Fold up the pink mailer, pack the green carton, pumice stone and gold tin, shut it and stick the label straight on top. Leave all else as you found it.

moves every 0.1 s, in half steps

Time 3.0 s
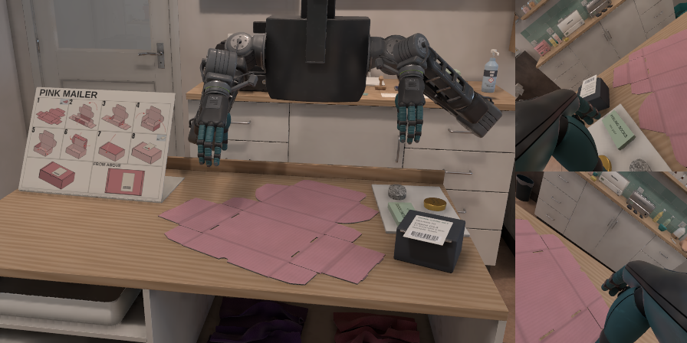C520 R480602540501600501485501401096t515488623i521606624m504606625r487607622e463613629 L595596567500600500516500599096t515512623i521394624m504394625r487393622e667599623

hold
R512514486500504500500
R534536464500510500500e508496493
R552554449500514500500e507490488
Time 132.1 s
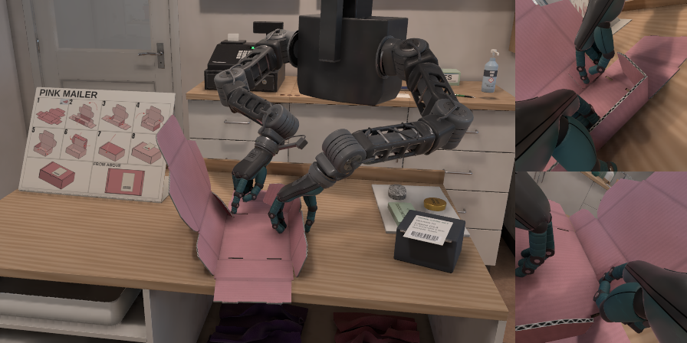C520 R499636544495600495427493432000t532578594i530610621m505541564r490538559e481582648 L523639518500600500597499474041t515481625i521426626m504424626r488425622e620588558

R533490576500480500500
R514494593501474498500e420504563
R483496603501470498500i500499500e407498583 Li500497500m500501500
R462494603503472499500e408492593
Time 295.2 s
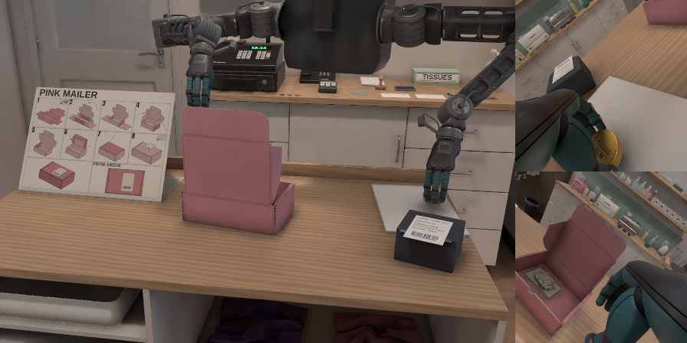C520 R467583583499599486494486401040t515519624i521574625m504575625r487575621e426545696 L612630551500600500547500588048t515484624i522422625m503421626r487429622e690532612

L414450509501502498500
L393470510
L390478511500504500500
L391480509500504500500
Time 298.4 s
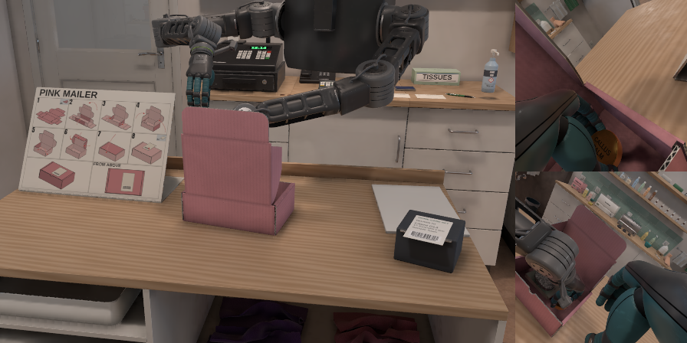C520 R467583583499599486494486401040t515519624i521574625m504575625r487575621e426545695 L474637546500600500563500578048t515485624i520423625m504422625r487429622e578567581

L499512497
hold
hold
hold
Rt500499500i500502500
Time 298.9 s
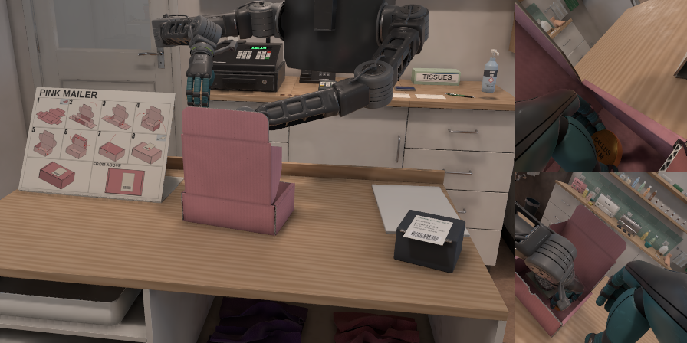C520 R467583583499599486494486401040t515519624i521574625m504575625r487575621e426545696 L474638546500600500563500578048t515485624i520423625m504422625r487429622e577568581

Rt499493501i501509501m500505501r500494498
Rt499482502i502518502m501515502r501478487
Rt500475500i503526499m501525501r502467467
Rt501477497i502518498m502525499r503473454
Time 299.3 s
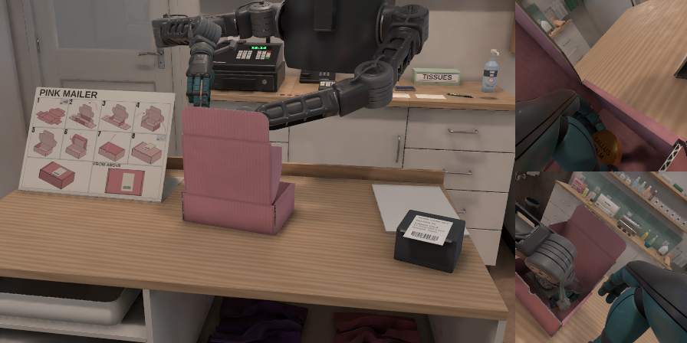C520 R467583583499599486494486401085t515497625i523599626m505595627r489545596e426545696 L474638546500600500563500578048t515485624i520423625m504422625r487429622e577568581

Ri501512497r502489462
Rr501499483 Lt500478496
Rr500500494
Rr500501497
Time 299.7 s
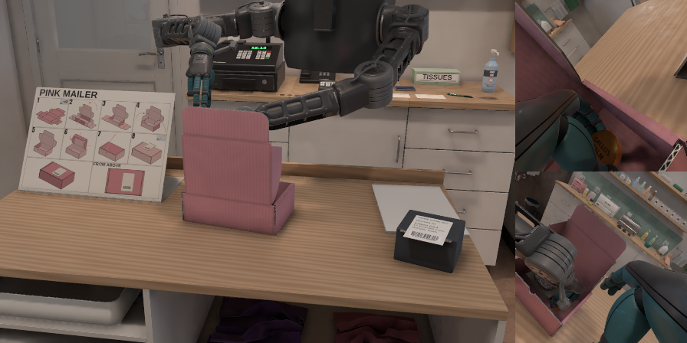C520 R467583583499599486494486401096t515488623i524606624m506606625r490540569e426545696 L474638546500600500563500578048t515485624i520423625m504422625r487429622e577568581

hold
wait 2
Rt500511502i500492501m500494500 L500500500t500483498i500509499m501507499
Rt500518502i500485501m500488500 L500498500t500494500i500503500m500502500
Ri500486501m500488500 L500496500t500501500i500499500m500499500r500499500
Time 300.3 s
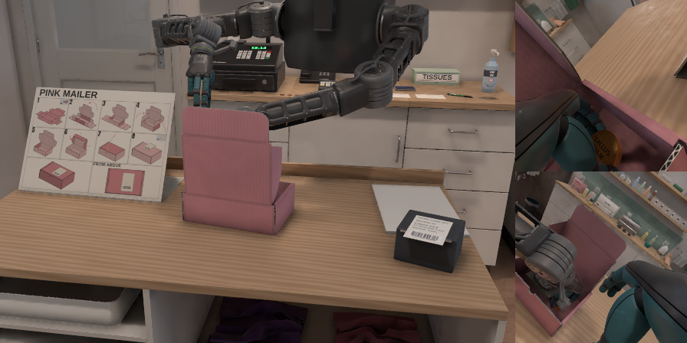C520 R467583583499599486494486401086t516498624i524597625m506600625r490541566e426545696 L474638546500600500563500578049t515485625i521422625m504421625r487429622e577567581

Rt499511500i500488500m500488500 L502488501t500503500i499497500m500497500r500496500
Rt499511500i500488500m500488500 L506450510t500505500i499495500m500495500r500494500
Rt500513500i500489500m500488500 L511410520t500510500i500489500m500489500r500486500
Rt500512500i500488500m500488500 L520390530500502500500t500508500i501491500m500492500r500486500
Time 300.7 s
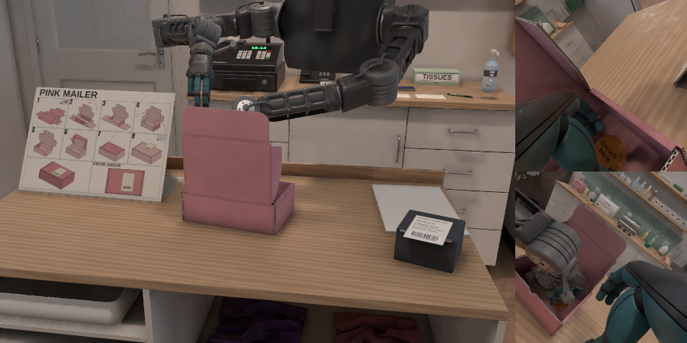C520 R467583583499599486494486401054t515514625i524581626m506584625r490541566e426545696 L475629548500600500563500578061t515491625i520416626m503415626r487421622e581565578

Rt500509500i500488500m500488500 L535396531500504500500i501495500r500489499e552460461
Rt500503500i500494500m500489500 L564420529500512504500e585470456
Rt500503500i500496500m500495500 L592444520498520508500e619480457
Rt500500499m500500499 L614472514497526510500
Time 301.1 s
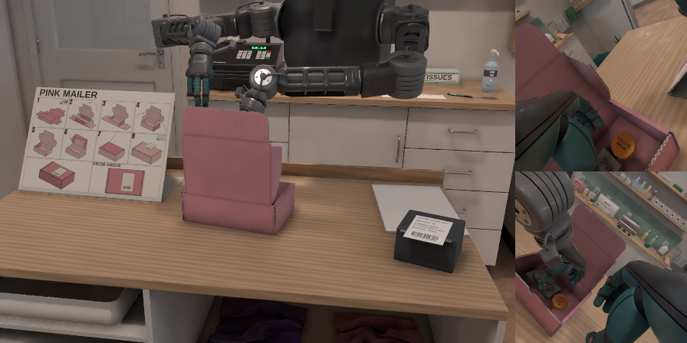C520 R467583583499599486494486401034t515521625i524570626m506571625r490541566e426545696 L486612553496600499568504573071t515496625i521411626m504410625r487410621e598559570

Rt501508498i500495499m500498499r500500499 L619486510497530510500t500499500
Rt500501500i500499500m500500501r500499500 L618496507498532512500
Rt500506499i500497499m500497500r500500499 L612496502497534514500
Rt501512497i499495498m500493498r500500497 L595502494497536514500
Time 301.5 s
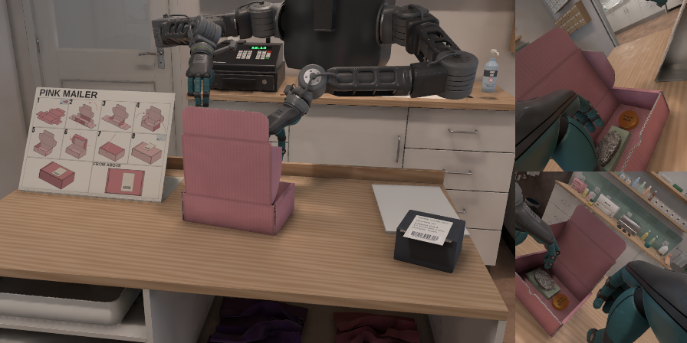C520 R467582583499599486494486401029t515525624i524567625m506570625r490540566e426545696 L507609554488599497580511559070t515496625i521411626m504410625r487410621e627558568

Rt500499500i500502500m500499500r499500500 L574508487497538514500e603476517
Rm500502501r500500501 L555510481498540515500
R500496496t499492502r500500502 L544510475497538517500
R513478473497506501500 L536510472497534514500
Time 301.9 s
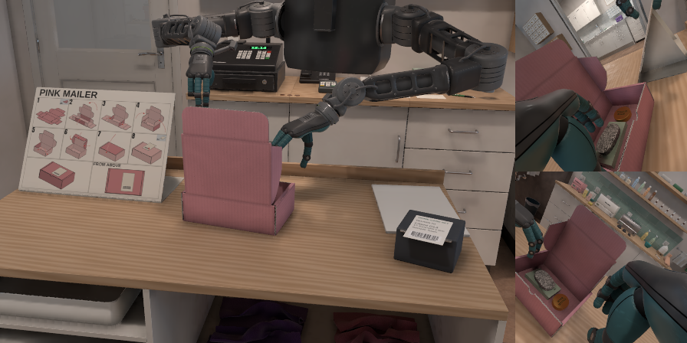C520 R467583583499599486494486401027t515526624i524568625m506569625r490540565e426545695 L520610551478597499591521535070t515496625i521411626m504410625r487410621e644554571

R527460449495512501500 L530510476497532514500
R535448430493516501500 L525508473497530514500
R535446430495516501500 L525510473497530514500e513532514
R535444430495516501500 L525510477497532514500
